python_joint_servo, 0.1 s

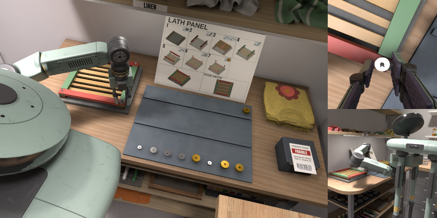R joints -63 107 67 120 64 100 -92, 597 -10 871, 0 0 -100, 48 -87 0, 30. Torso joints 503. Base. Camera -45 -306 1682, 62 12 -77, 28 -96 8
arm.servo_j([-1.102, 1.862, 1.171, 2.102, 1.114, 1.746, -1.606])
arm.gripper.move(0.030)
torso.move(0.503)
base.move(0.000, 0.000, 0.000)

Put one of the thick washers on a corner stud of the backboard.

arm.servo_j([-1.102, 1.866, 1.166, 2.098, 1.109, 1.749, -1.604])
arm.gripper.move(0.037)
